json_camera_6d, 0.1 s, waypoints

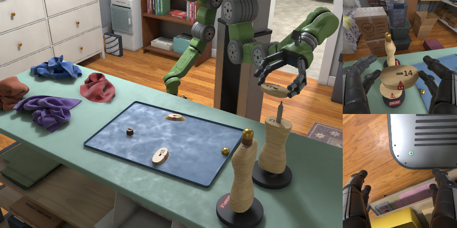R 5 40 2192, 1 85 52, 51 45 -74, 126, tips 18 -74 147, 18 74 147, -18 74 147, -18 -74 147. L 297 -87 1122, -62 75 -24, -69 -38 61, 93, tips 18 55 147, 18 -55 147, -18 -49 147, -18 49 147. Base. Camera 1627, -1 -85 -52
{"right": {"position": [0.005, 0.040, 2.192], "rotation": [0.862, -0.273, 0.428, 0.507, 0.447, -0.737], "gripper": 0.126, "thumb": [0.018, -0.074, 0.147], "index": [0.018, 0.074, 0.147], "middle": [-0.018, 0.074, 0.147], "ring": [-0.018, -0.074, 0.147]}, "left": {"position": [0.297, -0.087, 1.122], "rotation": [-0.368, -0.546, -0.753, -0.691, -0.381, 0.614], "gripper": 0.093, "thumb": [0.018, 0.055, 0.147], "index": [0.018, -0.055, 0.147], "middle": [-0.018, -0.049, 0.147], "ring": [-0.018, 0.049, 0.147]}, "base": [0.000, 0.000, 0.000]}

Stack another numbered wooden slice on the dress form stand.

{"right": {"position": [0.005, 0.040, 2.192], "rotation": [0.862, -0.273, 0.428, 0.507, 0.446, -0.737], "gripper": 0.126, "thumb": [0.018, -0.074, 0.147], "index": [0.018, 0.074, 0.147], "middle": [-0.018, 0.074, 0.147], "ring": [-0.018, -0.074, 0.147]}, "left": {"position": [0.316, -0.068, 1.114], "rotation": [-0.341, -0.541, -0.769, -0.743, -0.346, 0.573], "gripper": 0.093, "thumb": [0.018, 0.055, 0.147], "index": [0.018, -0.055, 0.147], "middle": [-0.018, -0.039, 0.147], "ring": [-0.018, 0.039, 0.148]}, "base": [0.000, 0.000, 0.000]}
